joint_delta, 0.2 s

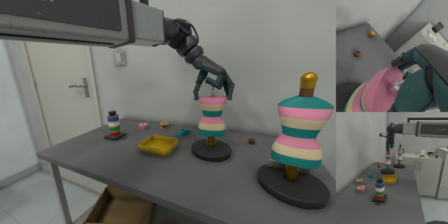R joints 18 91 81 -33 -73 64, 622 -279 1009, 0 -1 -100, 23 -97 1, 93, tips 14 -7 122, 24 101 120, 6 101 123, -8 29 65, -17 31 57. Torso joints 699. Base. Camera 87 -364 1094, 87 42 -25, 43 -90 -4

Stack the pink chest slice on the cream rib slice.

Rt500499501i500501500m500502500r500500499l500500500 B500500500
